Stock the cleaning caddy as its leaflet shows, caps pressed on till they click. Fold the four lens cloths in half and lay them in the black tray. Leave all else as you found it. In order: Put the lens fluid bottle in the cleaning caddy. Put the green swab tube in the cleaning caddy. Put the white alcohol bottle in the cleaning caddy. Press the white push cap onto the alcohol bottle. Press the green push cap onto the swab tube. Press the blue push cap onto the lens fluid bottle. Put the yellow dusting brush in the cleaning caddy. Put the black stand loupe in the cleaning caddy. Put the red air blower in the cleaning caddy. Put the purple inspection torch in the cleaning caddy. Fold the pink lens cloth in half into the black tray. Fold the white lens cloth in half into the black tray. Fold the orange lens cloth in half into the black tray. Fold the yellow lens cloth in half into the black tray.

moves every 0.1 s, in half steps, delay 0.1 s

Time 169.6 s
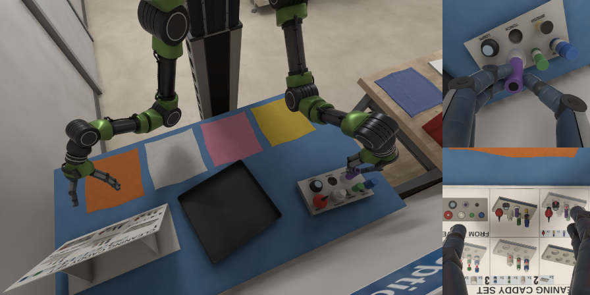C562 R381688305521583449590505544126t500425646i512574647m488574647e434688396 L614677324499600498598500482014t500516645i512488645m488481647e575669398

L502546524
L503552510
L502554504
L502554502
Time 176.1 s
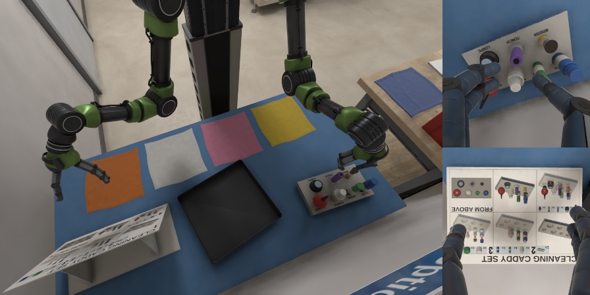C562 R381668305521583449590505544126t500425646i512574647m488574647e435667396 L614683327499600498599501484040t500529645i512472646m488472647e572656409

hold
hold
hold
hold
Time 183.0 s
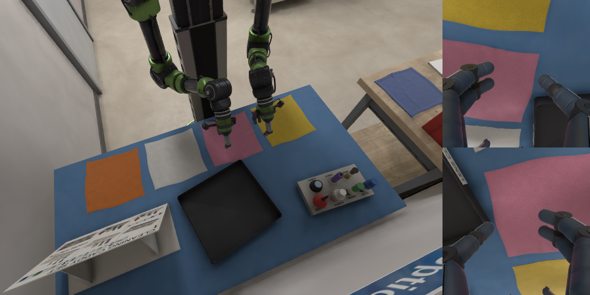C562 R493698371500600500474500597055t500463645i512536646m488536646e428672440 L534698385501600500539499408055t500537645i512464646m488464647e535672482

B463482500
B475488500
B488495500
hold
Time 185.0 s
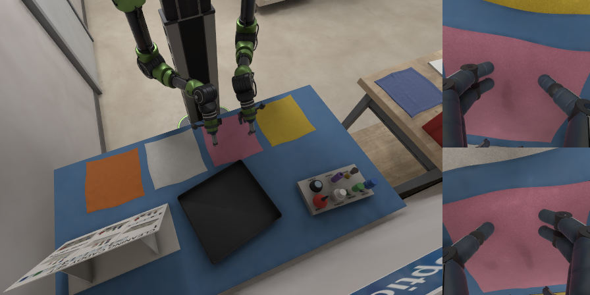C562 R484720380499600501474499597055t500463645i512536646m488536646e415671453 L525720394500600501539500408055t500537645i512464646m488464647e526671496

R498528504 L498528504
R500520504 L500518504500500500500
R500514502 L500514502
R500512502 L500512502
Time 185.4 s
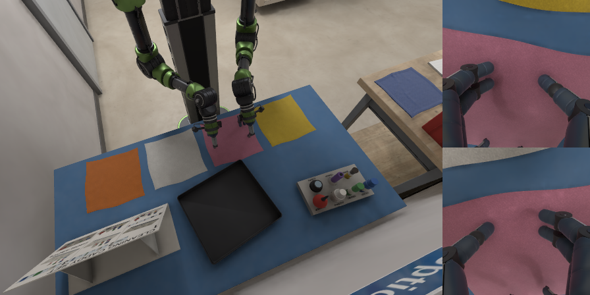C562 R484724380499600501474499597055t500463645i512536646m488536646e414671453 L525724394500600501539501408055t500537645i512464646m488464647e526671496

R500512502 L500512500
R500510502 L500510502
hold
L498502502
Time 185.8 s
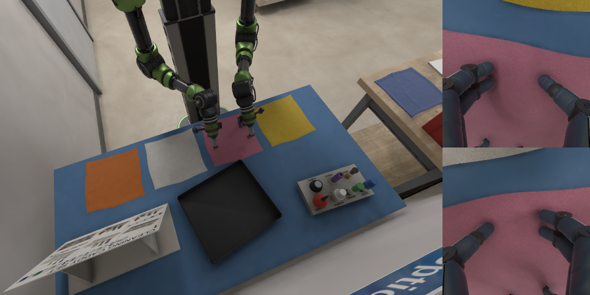C562 R484726380499600501474499597055t500463645i512536646m488536646e414671453 L525726394500600501539501408055t500537645i512464646m488464647e526671496

hold
hold
Rt500504500i500496500m500496500 Lt500496500i500504500m500504500
Rt500512500i500488500m500488500 Lt500488500i500512500m500512500
hold
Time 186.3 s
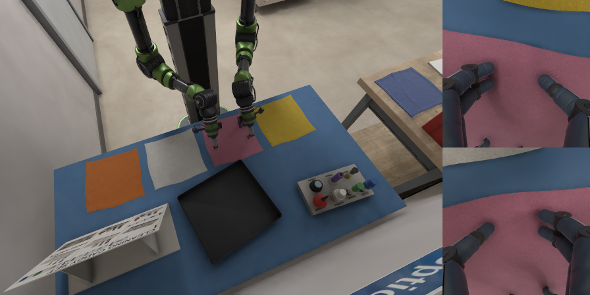C562 R484726380500600501474499597049t500466645i512532646m488532646e414671453 L525726394500600501539501408049t500534645i512468646m488467647e526671496

Rt500508500i500494500m500494500 Lt500492500i500506500m500508500
Rt500512497i500492498m500492498 Lt500488497i500508498m500509498
Rt500523491i500483495m500483495 Lt500477492i500517495m500518495
Rt500501500i500499500m500499500 Lt500470486i500524491m500525491
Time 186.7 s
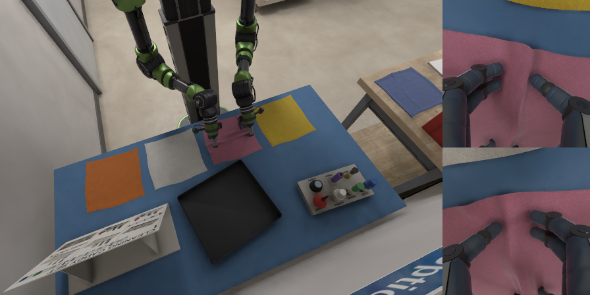C562 R484726380499600501474499597020t500482643i512519644m488519644e414671453 L524726394500600501539501408021t500518643i512481645m488479645e526671496

Rt500507498i500494499m500494499 Lt500479490i500518494m500520493
Rt500512496i500489497m500489497 Lt500489496i500512497m500513496
Rt500523489i500481493m500481493 Lt500492499i500510498m500510498
Rt500519491i500483494m500483494 Lt500490497i500510497m500510497
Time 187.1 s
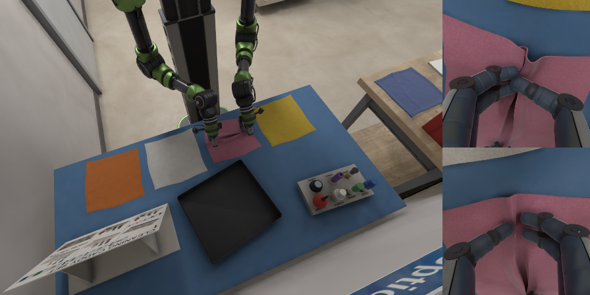C562 R484726380499600501474499597000t500496638i512507641m488507641e414671453 L524726394500600501539501408000t500502637i512495641m488494642e526671496

Rt500512495i500488496m500488496 Lt500488495i500512496m500512496
Rt500510497i500490497m500490497 L500500502t500487494i500512495m500513495
Rt500511496i500489496m500489496 Lt500486493i500513494m500514494
Rt500512494i500488495m500488495 Li500513494m500514493
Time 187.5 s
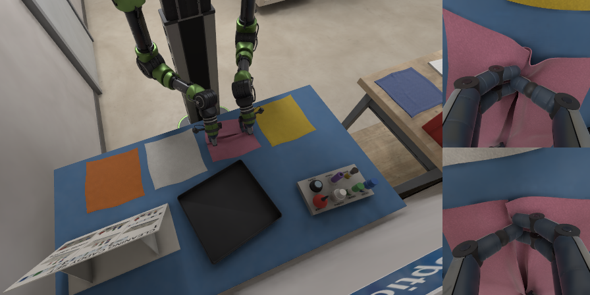C562 R484726380499600501474499597000t500500638i512504642m488504642e414671453 L524726394500600501539501408000t500501639i512497642m488495643e526671496

Rt500512493i500487494m500487494 Lt500485492i500514494m500515493
Rt500513493m500487494
Ri500487494m500487494 Li500514493
Lt500508507i500498504m500497504
R500502500t500514492i500486493m500486493
Lt500506506i500500503m500499503
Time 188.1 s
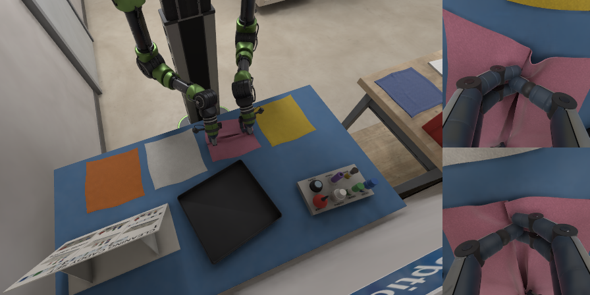C562 R484726380500600501474499597000t500500639i512503643m488503643e414671453 L524726394500600501539501408000t500500640i512497644m488497644e526671496

Lt500501503i500503501m500502501
Lt500498501i500504500m500504500
R500500502 L500500502t500499500i500502499m500501500
Lt500487493i500512494m500511495
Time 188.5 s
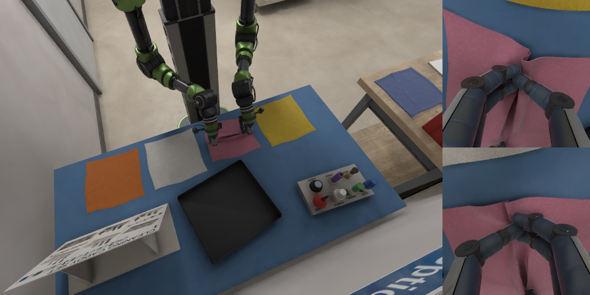C562 R484726380500600501474499597000t500500639i512503643m488503643e414671453 L524725394500600501539501408000t500504645i512497647m488496647e526671496

Lt500477486i500520489m500519490
Lt500473482i500524486m500523487
L500500500t500476483m500522487
Lt500478484
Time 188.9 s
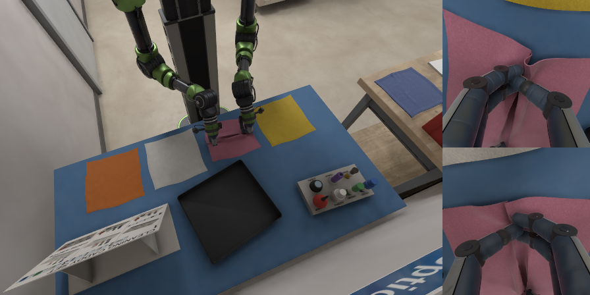C562 R484726380499600501474499597000t500500639i512503643m488503643e414671453 L524726394500600501539501408000t500498642i512501645m488500645e526671496

hold
Lt500479485
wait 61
R500494500 L500494502
R500490500 L500490502
R500486500 L500486502
Rt500514492i500486493m500486493
